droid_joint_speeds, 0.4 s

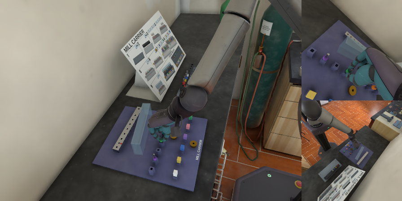R joints 12 56 47 104 69 -39 -79, 566 192 56, 0 0 -100, 100 9 0, 0, tips 15 35 124, 16 57 125, 7 44 71, -10 40 63, -21 39 56. Torso joints 748. Base. Camera 339 593 673, 38 -63 -68, -90 -41 -13

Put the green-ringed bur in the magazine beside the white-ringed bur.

[0.27, -0.34, 0.17, 0.10, 0.43, 0.09, -0.39, 1.00, 0.002, 0.002, -0.001, 0.001, -0.005, -0.002, 0.000, 0.000, -0.010, 0.000, 0.000, -0.007, -0.002, 0.002, -0.008, -0.001, 0.000, 0.000, 0.000]
